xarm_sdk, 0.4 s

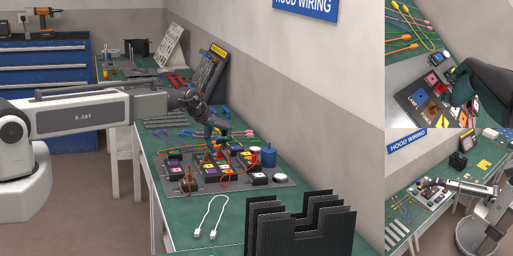R 678 315 69, 8 -6 -100, 94 34 5, 14, tips 15 26 122, 15 69 123, 5 40 93, -8 31 78, -18 32 70. Base. Camera 361 -1213 678, 14 94 -33, 99 -15 0
arm.set_servo_cartesian([678.2, 315.4, 68.8, 177.1, 4.7, 109.8])
arm.set_gripper_position(126)
arm.move_thumb(14.7, 25.6, 121.9)
arm.move_index(14.8, 68.9, 122.8)
arm.move_middle(5.5, 39.8, 93.5)
arm.move_ring(-8.3, 31.1, 78.2)
arm.move_little(-17.8, 31.9, 70.1)
base.move(0.0, 0.0, 0.0)

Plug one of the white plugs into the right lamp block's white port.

arm.set_servo_cartesian([677.8, 315.2, 89.6, 177.2, 4.8, 109.8])
arm.set_gripper_position(112)
arm.move_thumb(14.6, 25.8, 121.9)
arm.move_index(14.7, 69.0, 122.8)
arm.move_middle(6.1, 36.8, 87.4)
arm.move_ring(-8.4, 31.4, 77.1)
arm.move_little(-17.7, 32.0, 70.3)
